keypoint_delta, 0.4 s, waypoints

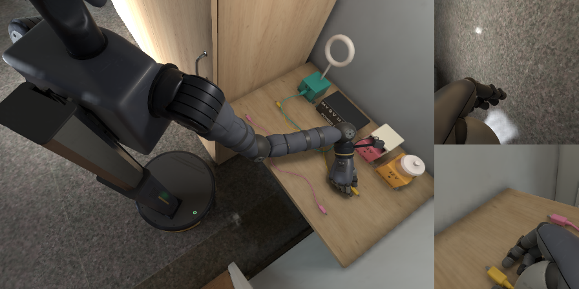R 501 794 169, 58 72 -39, -56 -1 -83, 14, tips 15 27 124, 15 67 125, 6 43 74, -10 40 66, -22 39 59. L -475 1008 536, -37 77 -51, 43 -35 -83, 96, tips 15 12 123, 21 -106 124, 4 -106 125, -13 -107 122, -28 -104 102. Base. Camera 1648, 0 92 40, 100 0 0

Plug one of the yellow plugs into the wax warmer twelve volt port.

R502503498496499495504499507t501507499i501494499m500499499r500500500l501500499 B500500500
